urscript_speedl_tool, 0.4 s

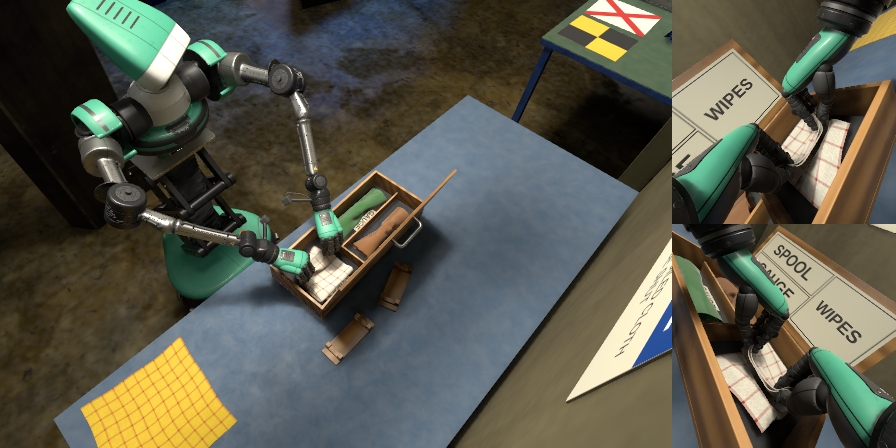R -69 1193 642, 29 95 -4, 95 -30 -10, 0, tips 16 41 125, 21 52 126, 5 50 126, -13 47 121, -28 49 109. L -8 1191 715, 9 95 -29, -29 30 91, 0, tips 15 -40 125, 22 -52 126, 5 -50 126, -13 -47 122, -27 -49 109. Base. Camera 2069, 2 82 57, 100 -2 0

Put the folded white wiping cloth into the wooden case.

speedl(in_tool([0.006, -0.013, 0.011, 0.04, 0.00, 0.00]), a=5) # right
rq_move(255) # right
set_thumb([0.000, 0.000, 0.000]) # right
set_index([0.000, 0.000, 0.000]) # right
set_middle([0.000, 0.000, 0.000]) # right
set_ring([0.000, 0.000, 0.000]) # right
set_little([0.000, 0.000, 0.000]) # right
speedl(in_tool([0.005, 0.014, 0.010, -0.05, -0.01, 0.00]), a=5) # left
rq_move(255) # left
set_thumb([0.000, 0.000, 0.000]) # left
set_index([0.000, 0.000, 0.000]) # left
set_middle([0.000, 0.000, 0.000]) # left
set_ring([0.000, 0.000, 0.000]) # left
set_little([0.000, 0.000, 0.000]) # left
set_base([0.000, 0.000, 0.000])
